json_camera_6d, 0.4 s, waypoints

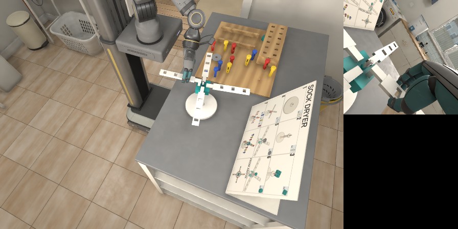R 61 -151 855, -11 57 81, -20 79 -58, 22, tips 12 22 104, 17 56 105, 3 56 105. Base. Camera 1717, -7 -49 -87
{"arm": {"position": [0.061, -0.151, 0.855], "rotation": [0.975, 0.223, -0.027, -0.196, 0.790, -0.581], "gripper": 0.022, "thumb": [0.012, 0.022, 0.104], "index": [0.017, 0.056, 0.105], "middle": [0.003, 0.056, 0.105]}, "base": [0.000, 0.000, 0.000]}

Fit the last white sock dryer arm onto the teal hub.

{"arm": {"position": [0.059, -0.142, 0.861], "rotation": [0.979, 0.172, -0.107, -0.202, 0.857, -0.474], "gripper": 0.007, "thumb": [0.014, 0.031, 0.102], "index": [0.018, 0.050, 0.104], "middle": [0.003, 0.054, 0.104]}, "base": [0.000, -0.001, 0.000]}
